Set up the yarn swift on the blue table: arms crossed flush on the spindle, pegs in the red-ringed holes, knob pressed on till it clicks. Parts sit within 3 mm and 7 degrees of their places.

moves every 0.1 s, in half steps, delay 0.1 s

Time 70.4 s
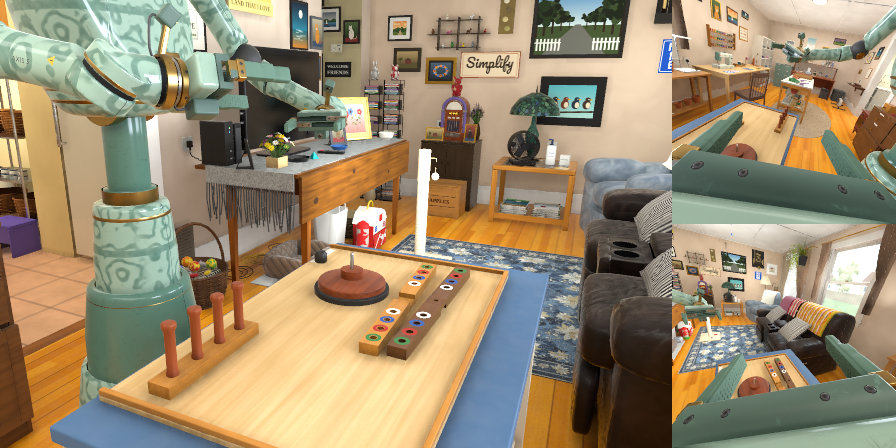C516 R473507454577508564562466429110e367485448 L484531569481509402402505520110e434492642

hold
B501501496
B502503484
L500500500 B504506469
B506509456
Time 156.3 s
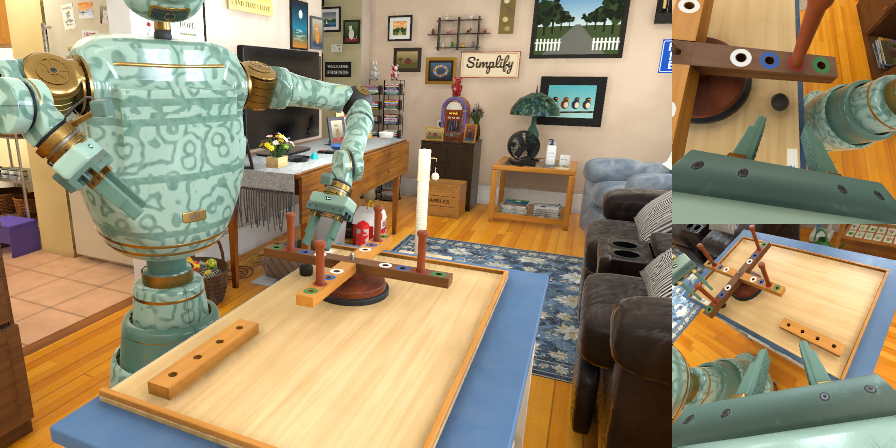C516 R422554455564575518526500404042e315512450 L486599548464581453420499560050e514520636

L490498478
hold
hold
L500500500
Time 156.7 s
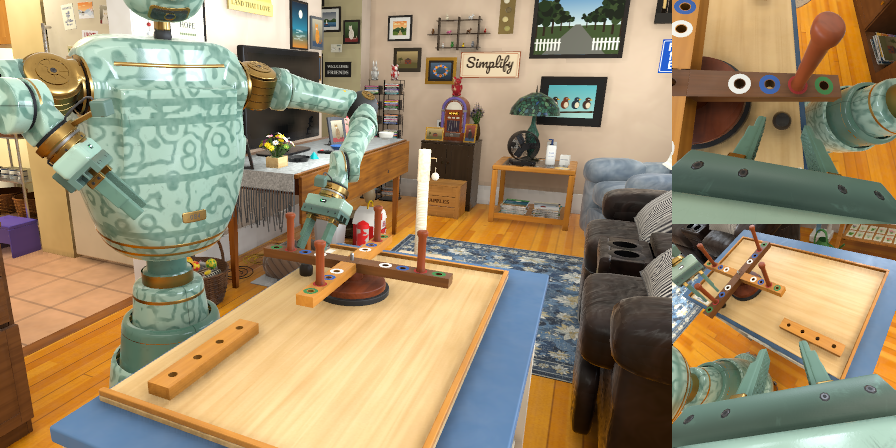C516 R422554455564575518526500404042e315512450 L484599542463581455422500563050e517523630

L499502497
L493514492
L484528486
L486536487
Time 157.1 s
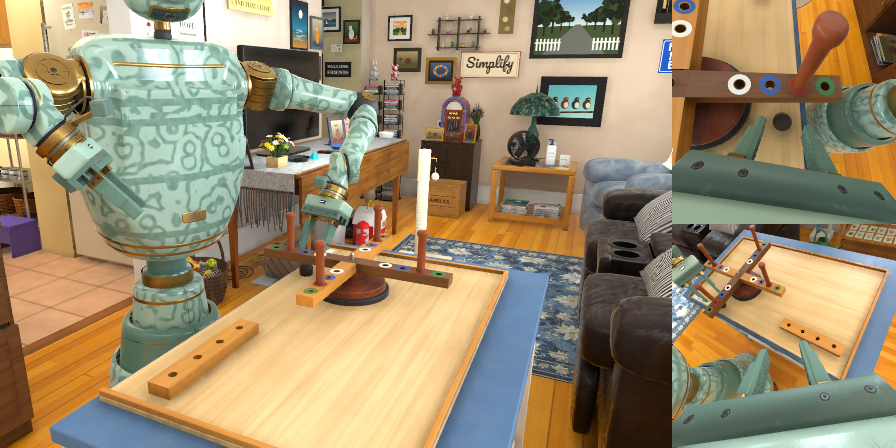C516 R422554455564575518526500404042e315512450 L483600541463581455422500563050e517524629

L492536489
L495534496
L499528497500498500500
L498516499
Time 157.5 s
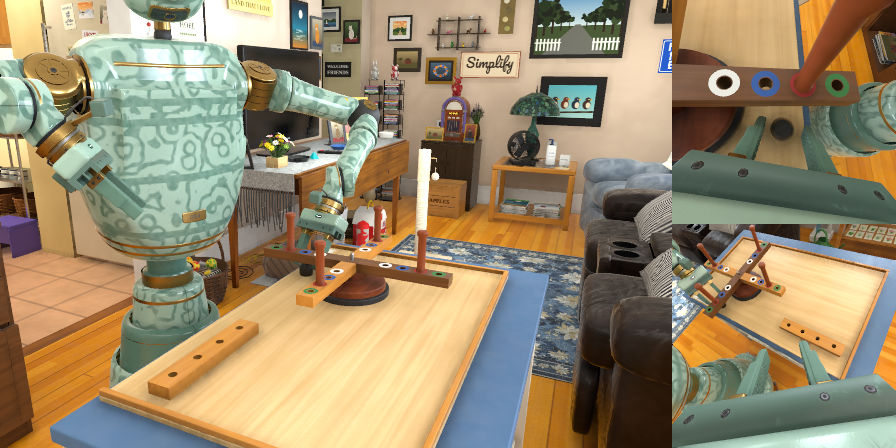C516 R422554455564575518526500404042e315512450 L481608539463581455422499563050e518529624

hold
hold
hold
L500498500500500500460
L500498500500500500460
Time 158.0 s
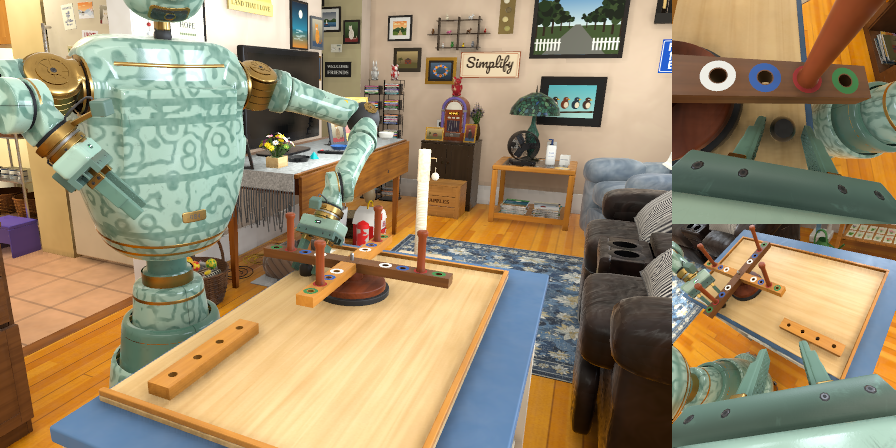C516 R422554455564575518526500404042e315512450 L481610538463581455422499562050e518530624

L500500500500500500460
L500500500500500500490
L500500500500500500490
L500500500500500500490
L500484500
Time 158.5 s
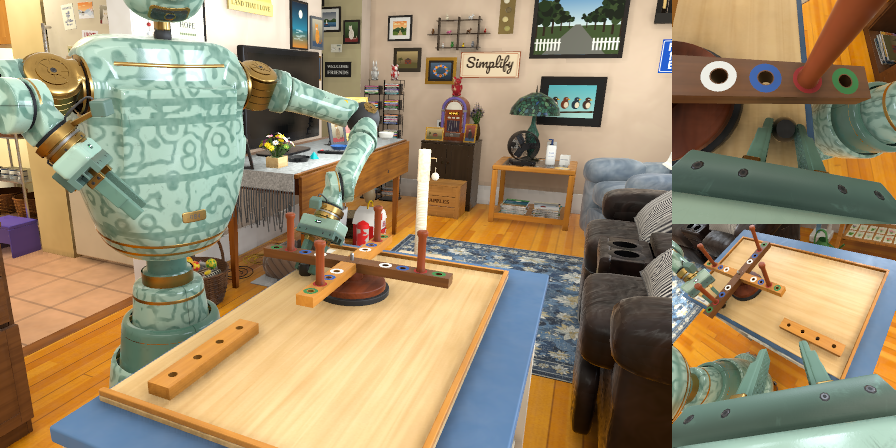C516 R422554455564575518526500404042e315512450 L481610538463581455422499562031e518530624

L500458500e505474509
L503430499
L504410497500498500500
L517408483500492500500
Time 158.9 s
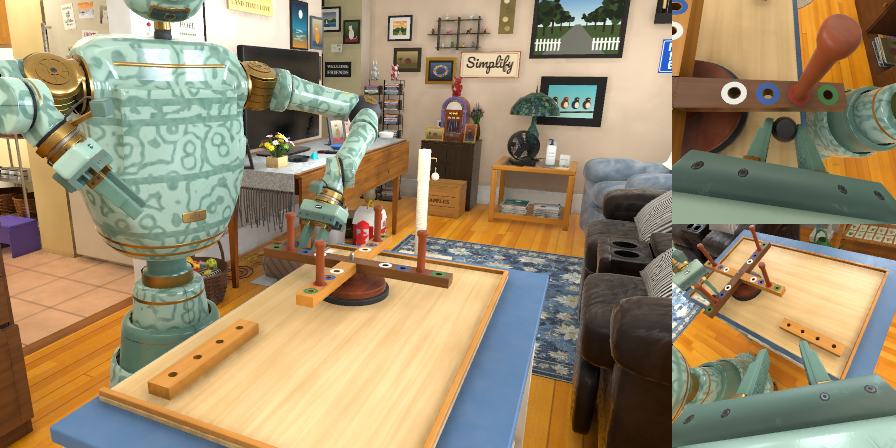C516 R422554455564575518526500404042e315512450 L481599538464581455421499562031e518525626

L538418462499482502500
L559440444499474502500
L573470433500468500500
L577492430500466500500
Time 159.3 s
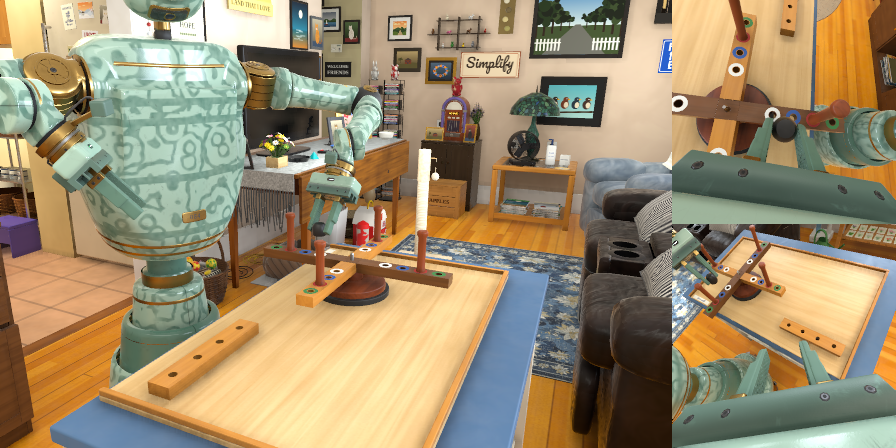C516 R422554455564575518526500404042e315512450 L491584529470581450413499549031e519519626

L573500433498466499500e513504453
L557508449499472497500
L538516467499482497500
L521518483500490500500
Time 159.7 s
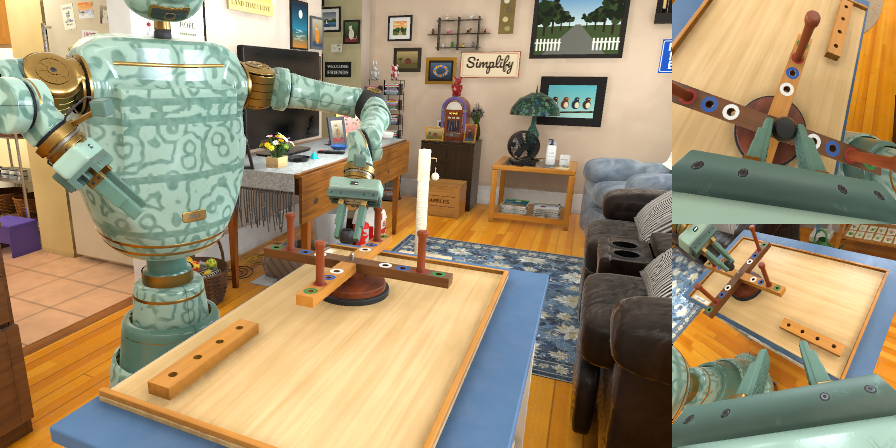C516 R422554455564575518526500404042e315512450 L505585516482581445404499529031e522521617

L509510495500496500500
hold
hold
L498506499501500498500
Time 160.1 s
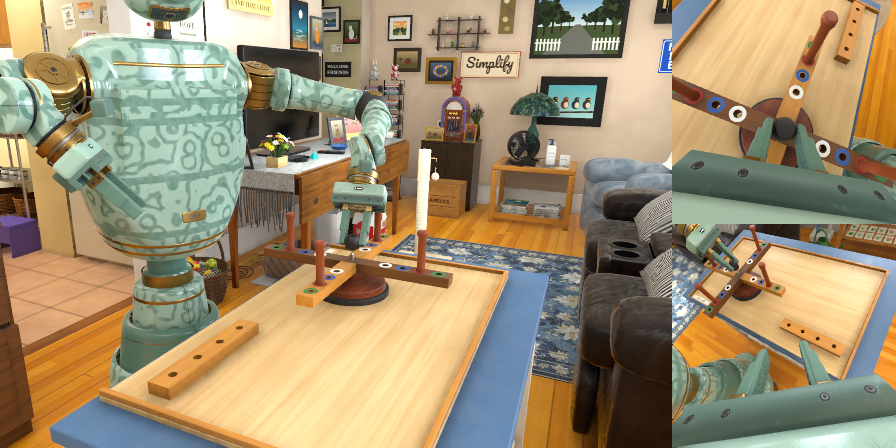C516 R422554455564575518526500404042e315512450 L507587515484581444403499526031e522522615

L498512499
L500512500
L499512502
L499512502
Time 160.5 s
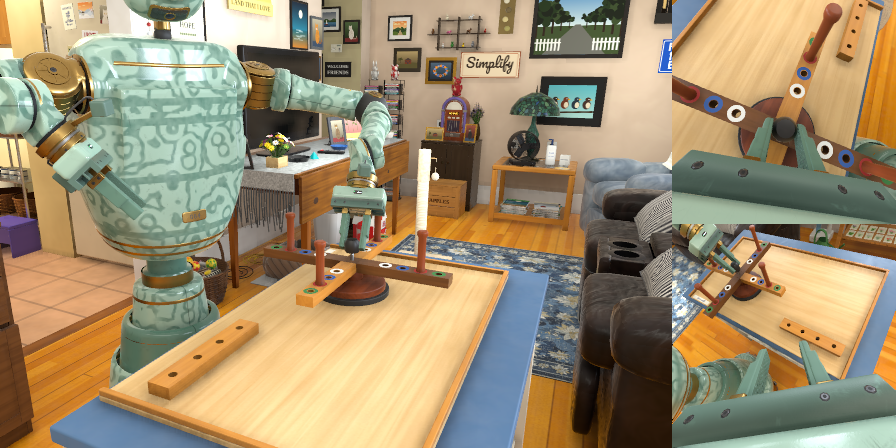C516 R422554455564575518526500404042e315512450 L507589514484582445403499526031e522523614

L499512502
L500514500
L500516500
L500514500
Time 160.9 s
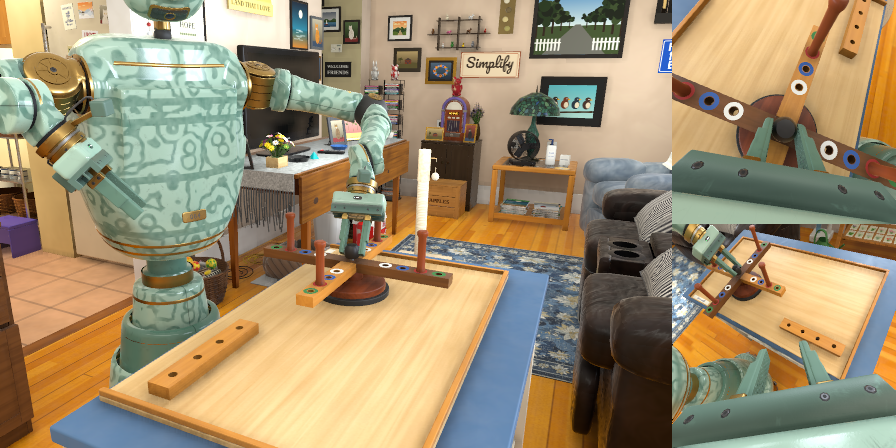C516 R422554455564575518526500404042e315512450 L507592515484582445403499526031e522524613

L500514500
L499518502
L499524502
L499528502
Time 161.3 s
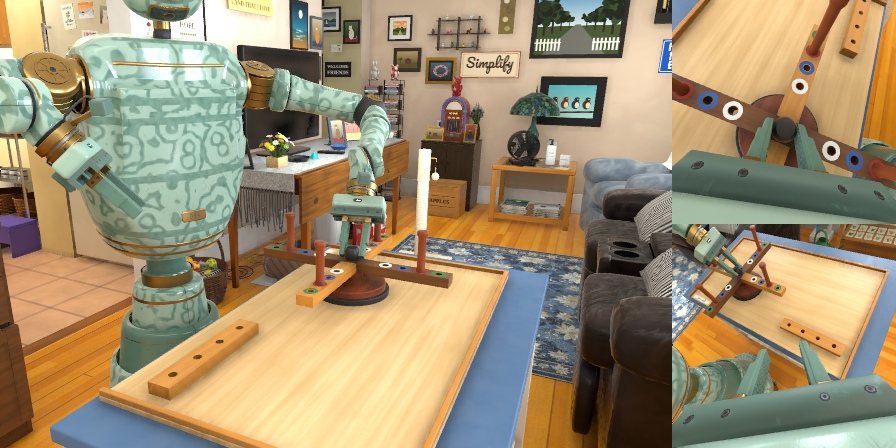C516 R422554455564575518526500404042e315512450 L507593515485581443403500526031e522525614

L499530502
L499530502
L500530500506500501500
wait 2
L499522502
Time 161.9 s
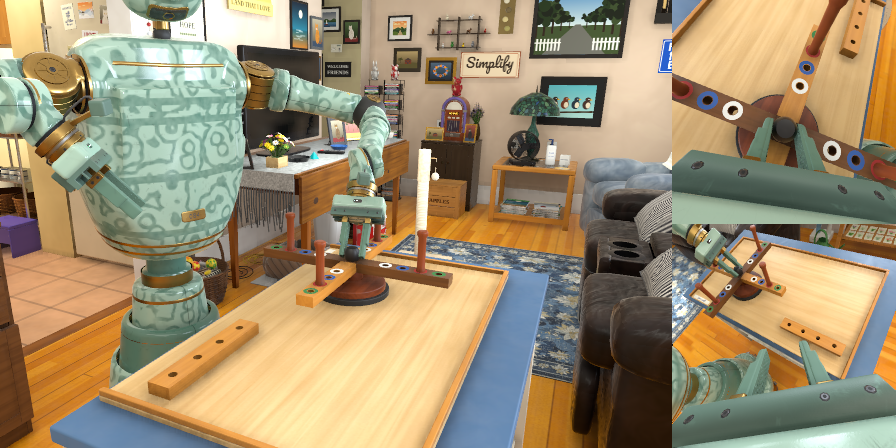C516 R422554455564575518526500404042e315512450 L507593515485580443404500526031e522525614

L499516502
L500508500
L498502499
L498498499
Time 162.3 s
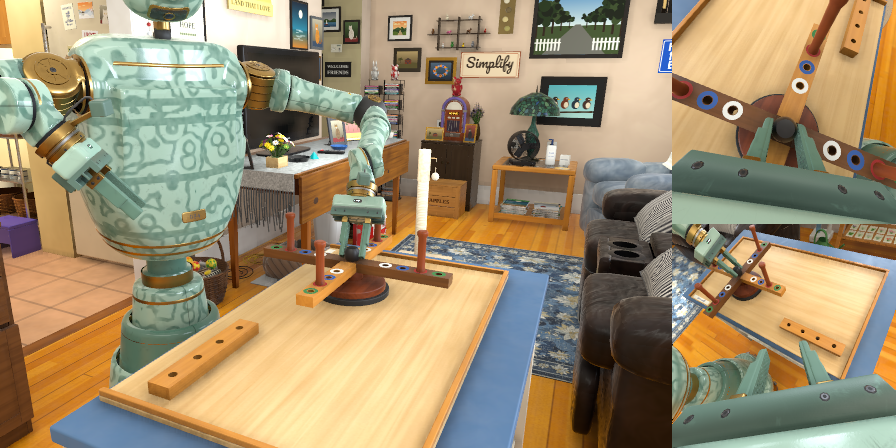C516 R422554455564575518526500404042e315512450 L507593515485581444404500526031e522525614

L498494499
hold
hold
L498498499
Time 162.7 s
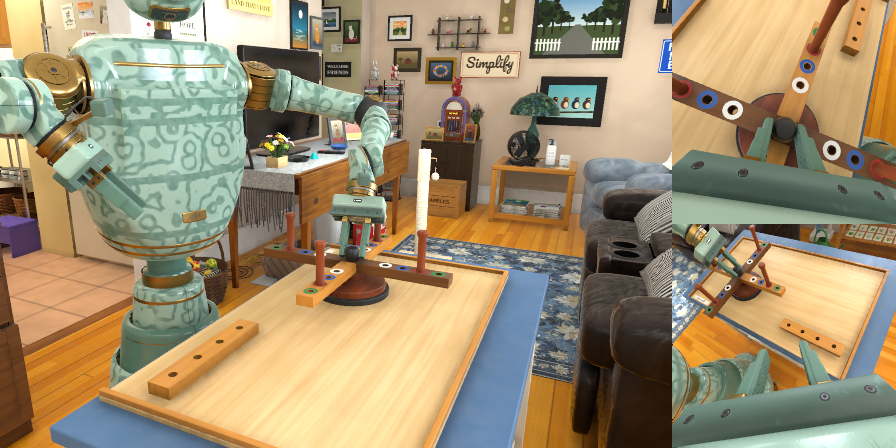C516 R422554455564575518526500404042e315512450 L507593515485582445404500526031e522525613

L498500499499500502519
hold
hold
hold
L500496504
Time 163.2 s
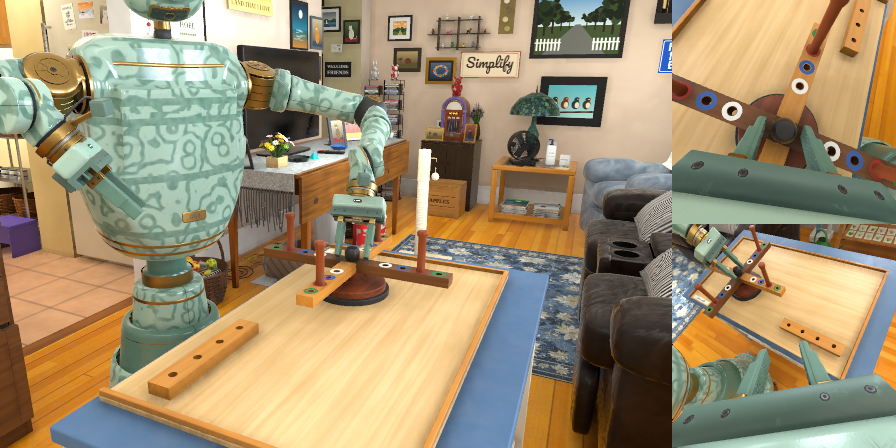C516 R422554455564575518526500404042e315512450 L507593514484582445404499526050e522525613

L502476510
L503454517
L506434529
L509420537
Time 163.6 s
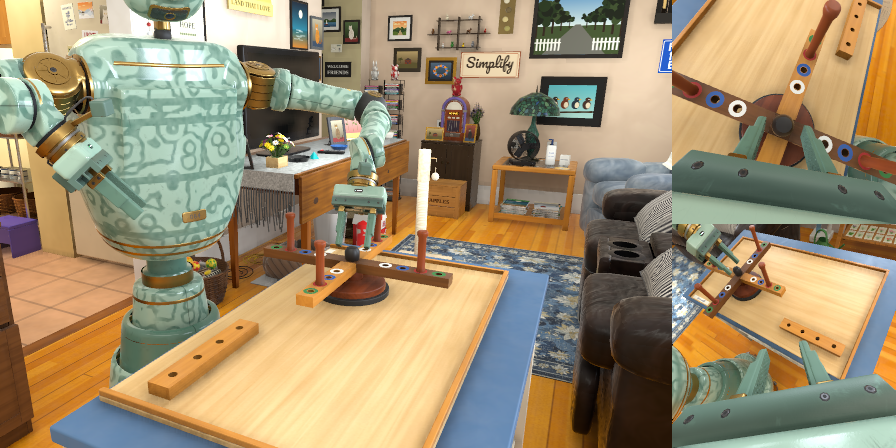C516 R422554455564575518526500404042e315512450 L507586517484582445404499526050e522523616

L511414543
L511412543
L508420539
L508430535
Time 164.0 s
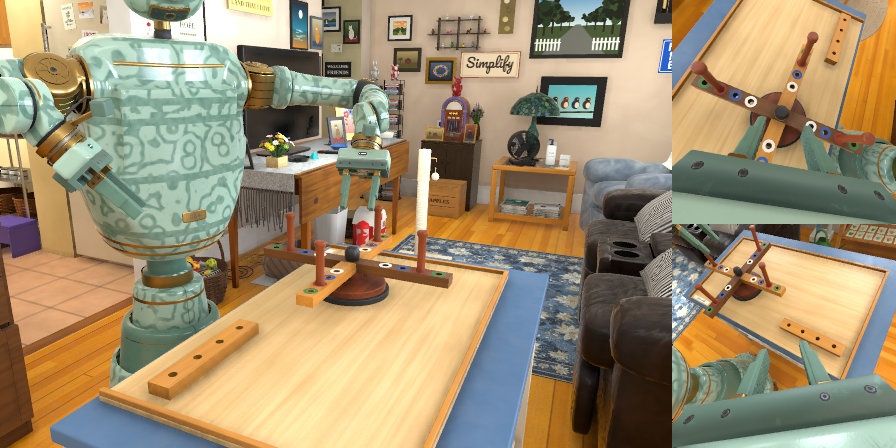C516 R422554455564575518526500404042e315512450 L510567526485582444403500526050e519514627

L507446528
L504462520
L502480510
L501494503
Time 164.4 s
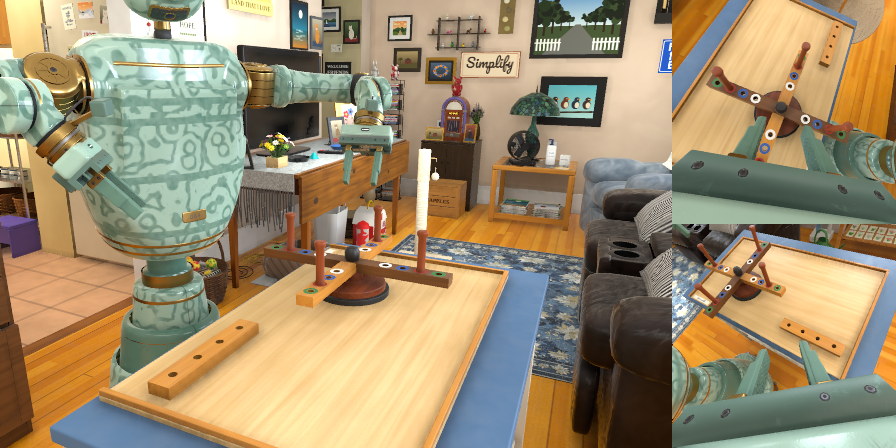C516 R422554455564575518526500404042e315512450 L511557532484582445404500526050e517510634

hold
hold
hold
hold
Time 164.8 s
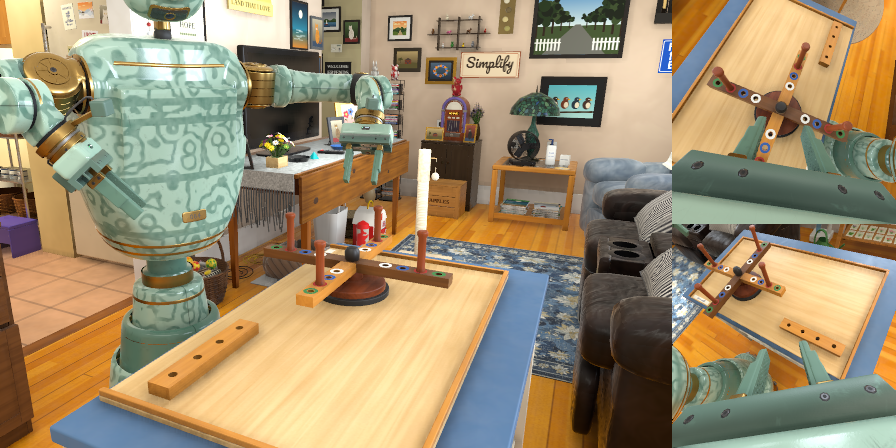C516 R422554455564575518526500404042e315512450 L511557532484582445404499527050e516510634

hold
hold
hold
hold
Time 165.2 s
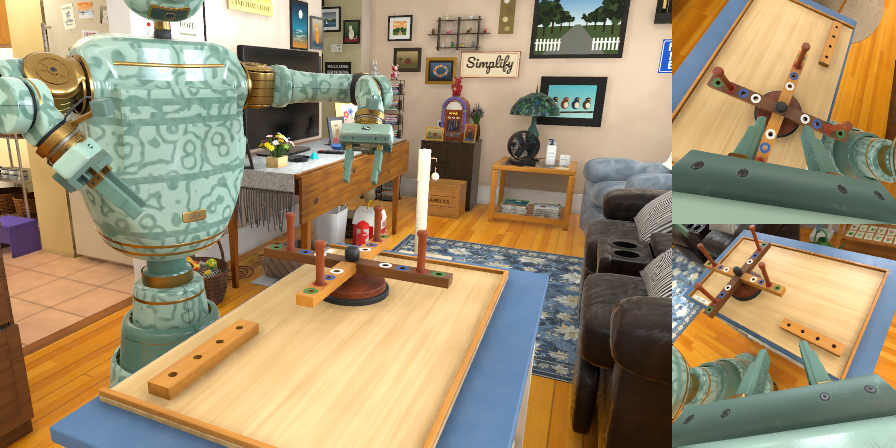C516 R422554455564575518526500404042e315512450 L511557532484582445404499526050e517510634

hold
hold
hold
hold
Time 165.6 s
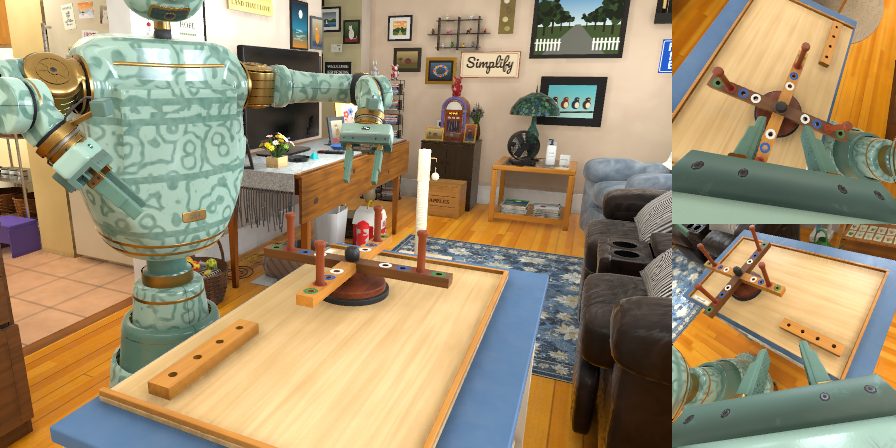C516 R422554455564575518526500404042e315512450 L511557532484582445404499526050e517510634

done
